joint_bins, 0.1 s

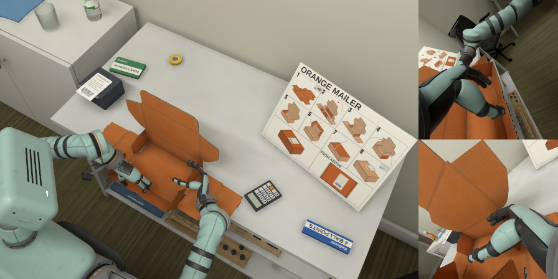R joints 16 13 1 105 95 -62 57, 505 -100 848, 0 100 0, 98 0 -21, 70, tips 13 -2 105, 17 81 105, 4 80 105. L joints 49 31 -39 125 87 -100 31, 386 1 843, 2 0 -100, -23 97 -1, 52, tips 13 -8 105, 18 -72 105, 4 -74 105. Torso joints 177. Base. Camera 8 -496 1989, 47 29 -84, 52 -85 0

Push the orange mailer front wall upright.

128 128 128 128 128 128 128 235 128 128 128 128 128 128 128 128 128 118 127 122 135 114 129 132 153 128 136 129 128 123 128 128 127 128 128 128 128 128
